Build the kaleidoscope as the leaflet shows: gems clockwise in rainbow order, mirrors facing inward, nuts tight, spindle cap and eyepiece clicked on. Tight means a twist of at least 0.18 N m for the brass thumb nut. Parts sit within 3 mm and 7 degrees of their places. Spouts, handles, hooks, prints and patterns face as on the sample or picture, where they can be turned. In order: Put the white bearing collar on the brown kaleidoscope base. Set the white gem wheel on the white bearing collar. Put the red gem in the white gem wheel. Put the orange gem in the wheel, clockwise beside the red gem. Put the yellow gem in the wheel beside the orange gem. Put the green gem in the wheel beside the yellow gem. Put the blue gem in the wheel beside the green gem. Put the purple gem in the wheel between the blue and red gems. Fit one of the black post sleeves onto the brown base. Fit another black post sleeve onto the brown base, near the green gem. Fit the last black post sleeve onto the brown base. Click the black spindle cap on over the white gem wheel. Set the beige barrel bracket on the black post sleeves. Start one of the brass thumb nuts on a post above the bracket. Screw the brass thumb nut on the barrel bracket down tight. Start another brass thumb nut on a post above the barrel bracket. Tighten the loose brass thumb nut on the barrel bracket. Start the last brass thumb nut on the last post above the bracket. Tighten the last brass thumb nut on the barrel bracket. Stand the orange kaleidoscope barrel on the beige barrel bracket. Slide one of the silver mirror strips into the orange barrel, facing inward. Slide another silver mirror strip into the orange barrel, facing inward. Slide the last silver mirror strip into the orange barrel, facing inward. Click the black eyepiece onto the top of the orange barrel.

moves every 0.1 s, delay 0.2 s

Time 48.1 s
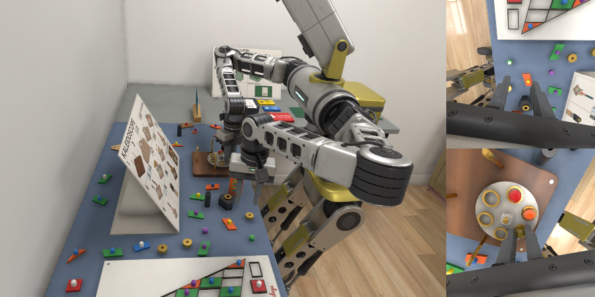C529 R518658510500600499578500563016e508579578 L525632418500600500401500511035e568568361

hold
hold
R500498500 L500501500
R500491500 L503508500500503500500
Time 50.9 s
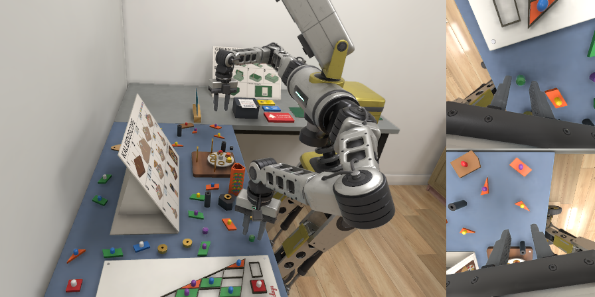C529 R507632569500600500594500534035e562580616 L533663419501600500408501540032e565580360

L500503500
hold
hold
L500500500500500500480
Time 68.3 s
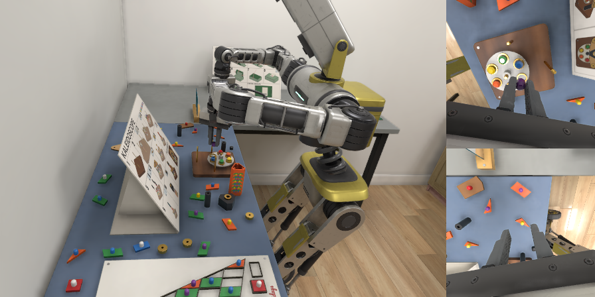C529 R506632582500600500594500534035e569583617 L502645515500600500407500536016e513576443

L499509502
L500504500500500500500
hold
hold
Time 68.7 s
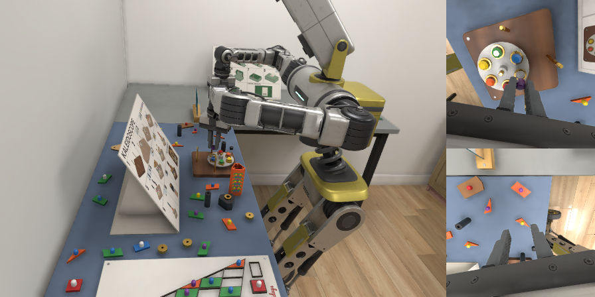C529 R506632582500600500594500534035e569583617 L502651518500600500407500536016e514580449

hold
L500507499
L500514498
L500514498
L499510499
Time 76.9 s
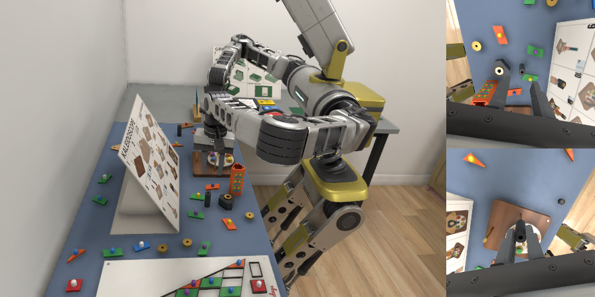C529 R501639529500600500578500562019e523570596 L501632449500600500401500511035e531567384

hold
hold
R500507500500499500500
R500516500
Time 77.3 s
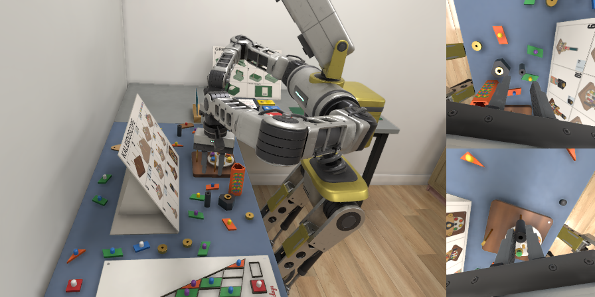C529 R501641529500600500578500562019e523571596 L501632449500600500401500511035e531567384

R500522500
R500523500
R500520500
R500516500e497503497
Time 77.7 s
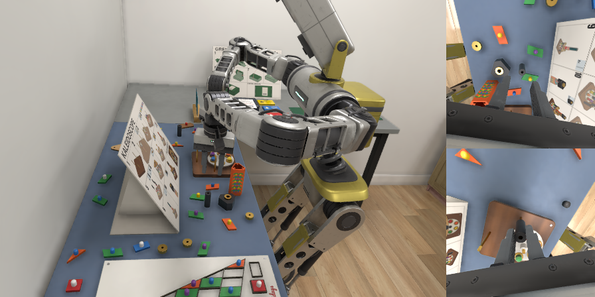C529 R501647529500600500578500563019e522573596 L501632449500600500401500511035e531567384

R500511500
R500506500
hold
hold
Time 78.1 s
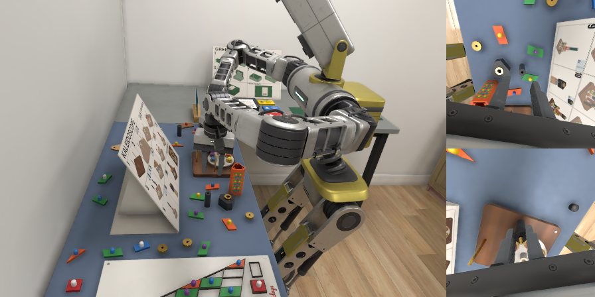C529 R501654529500600500578500563019e520576594 L501632449500600500401500511035e531567384

R500500500500500500510
R500500500500500500509
R500499500 L500500499
R500491500 L501499490
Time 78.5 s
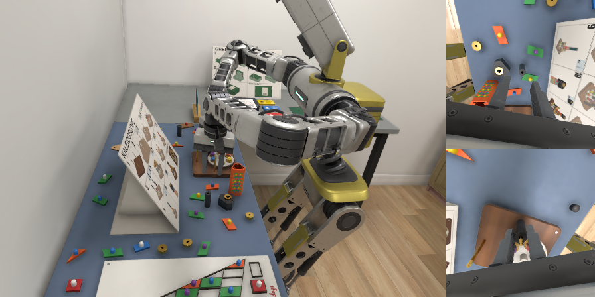C529 R501654529500600500578500563029e520576594 L501632449500600500401500511035e531567384

R500481499 L503498479
R500471496 L505497463
R500467489 L507496450
R500475470500501500500 L508495442e544502468
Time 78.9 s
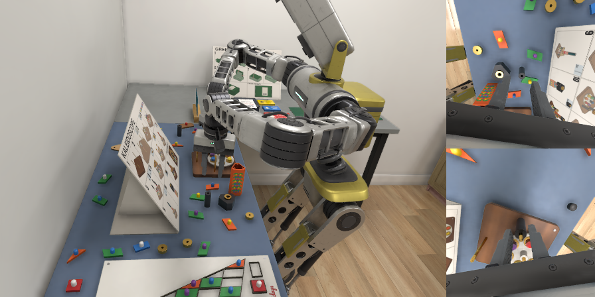C529 R501651529500600500578500563028e521574595 L502632445500600500401500511035e534567380

R500488452500501500503 L508494440499500500500
R501497442 L508495439
R501500440500501500500e469495443 L508497440
R501500440e475496442 L508499443
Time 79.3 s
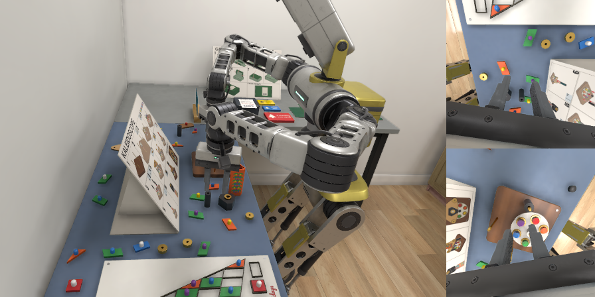C529 R500640517500600500578500562031e514569586 L505629421500600500401500511035e552569367

R500499441e481499442 L507502449
R500500441499501500500e486503442 L505505462
R500500440499501500503e491504443 L503507476
R500500440e496505443 L501507488
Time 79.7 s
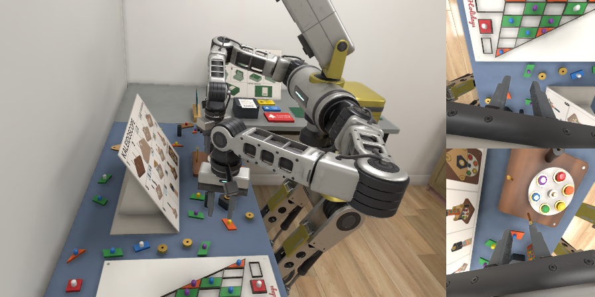C529 R500640491500600501579500561031e502568561 L508629397500600500401500511035e570573360

R500501442e501507444 L500506495
R500507448500501500500e505508448
R500513456 L500501500
R499517474
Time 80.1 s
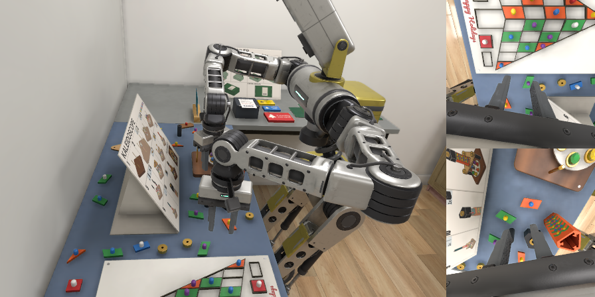C529 R500640465500600500580500561034e500570536 L508632390500600500401500511035e573575359

R499519491499500501500
R499515499
R499508500
R499504501
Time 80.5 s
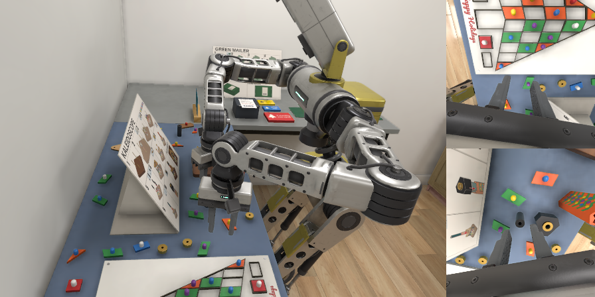C529 R500647453500600501580499560034e502575523 L508632390500600500401500511035e573575359

hold
hold
hold
R500508500
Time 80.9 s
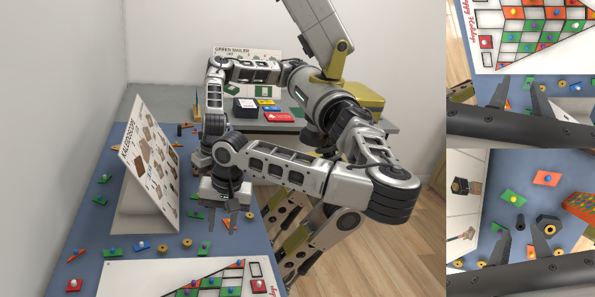C529 R500649453500600500580500560034e502576523 L508632390500600500401500511035e573575359

R500516500
R500519500
R499517500
R500512500
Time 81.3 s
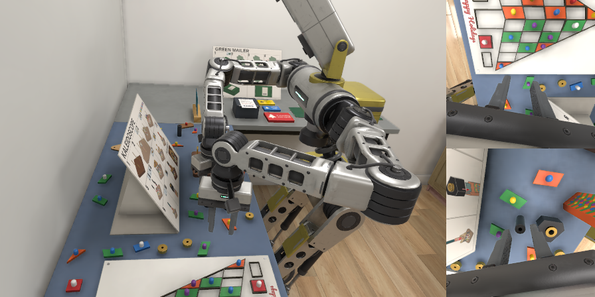C529 R500653453500600500580500560034e502578522 L508632390500600500401500511035e573575359

R500507500
hold
R500501500
R500500500500500500482
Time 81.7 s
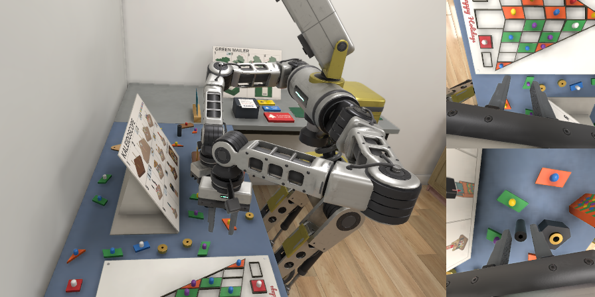C529 R500658453500600500580500560034e502581522 L508632390500600500401500511035e573575359

hold
hold
hold
hold
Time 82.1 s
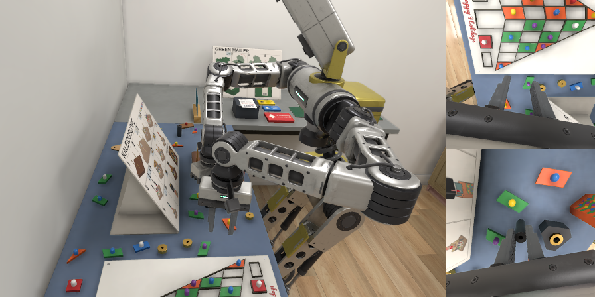C529 R500658453500600500580500560018e502582522 L508632390500600500401500511035e573575359

hold
R500491500
R500480502
R501471512
R502467525500499500500
R503466538
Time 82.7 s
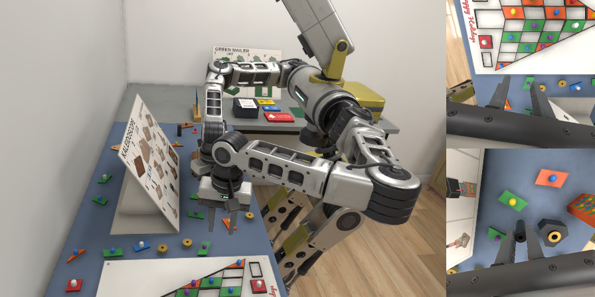C529 R500654453500600500580500560018e501579523 L508632390500600500401500511035e573575359

R505467548
R505469552500499500500
R505471553501498499500
R505475552501498499500
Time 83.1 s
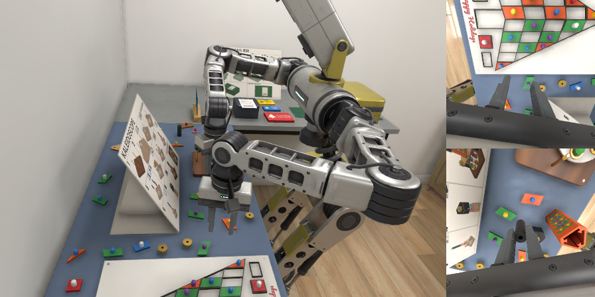C529 R501640468499600499580501561018e500569539 L508632390500600500401500511035e573575359

R504480547
R504490536
R502498525e508496523
R501503513
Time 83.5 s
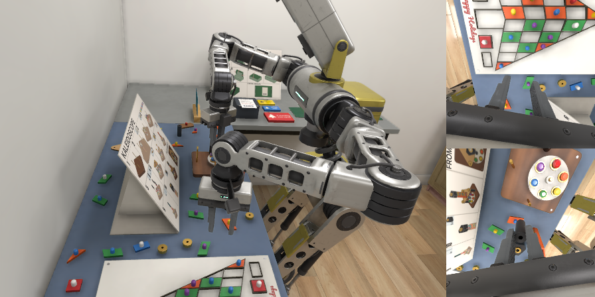C529 R504629490500600499578501562018e503563562 L508632390500600500401500511035e573575359

R500504505
hold
R500501500
R500500500500499500500
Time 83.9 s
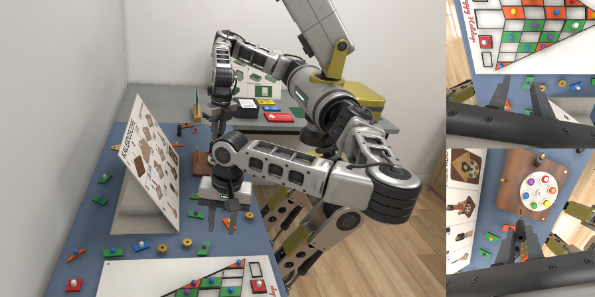C529 R505629497500600500578500562018e506563568 L508632390500600500401500511035e573575359

hold
R500500500
R500502500
R500509500
